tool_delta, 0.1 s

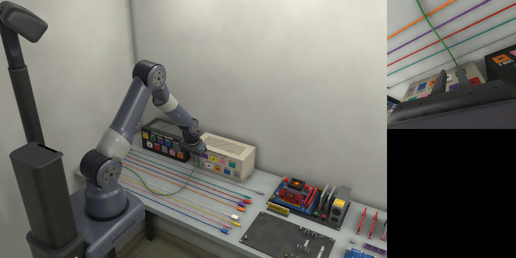R 10 947 1421, 17 97 20, -77 0 64, 27. Base. Camera 1825, 0 48 88, 100 1 0

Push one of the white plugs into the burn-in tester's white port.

R516467490505500518500
